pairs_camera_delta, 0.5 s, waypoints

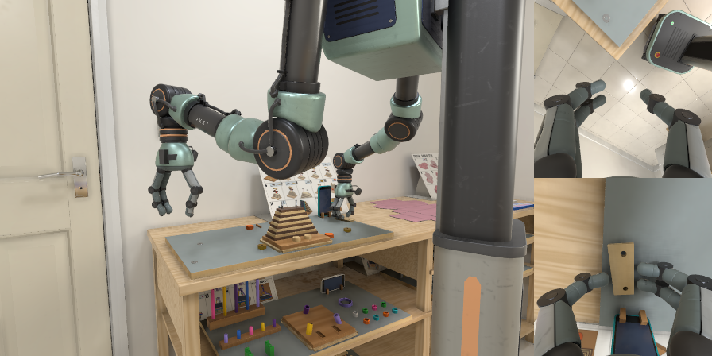R 317 164 1286, 2 99 10, -78 8 -62, 35, tips 0 -26 130, 12 26 131, -12 26 131. L -201 69 699, 2 100 10, 92 2 -39, 48, tips 0 33 146, 12 -32 146, -12 -32 146. Base. Camera 326, -2 -99 -10

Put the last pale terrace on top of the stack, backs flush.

R: position x=+1 y=+8 z=+1 rotation rx=+0.1 ry=+0.0 rz=+0.0 grip=-2 thumb thumb_x=+0 thumb_y=+2 thumb_z=+0 index index_x=+0 index_y=-3 index_z=+0 middle middle_x=+0 middle_y=-2 middle_z=+0 | L: position x=+0 y=+0 z=-1 rotation rx=+0.6 ry=-0.3 rz=+0.6 grip=+1 thumb thumb_x=+0 thumb_y=+0 thumb_z=-1 index index_x=+0 index_y=+0 index_z=+0 middle middle_x=+0 middle_y=+0 middle_z=+0 | base forward=+0 left=+0 turn_left=+0.0
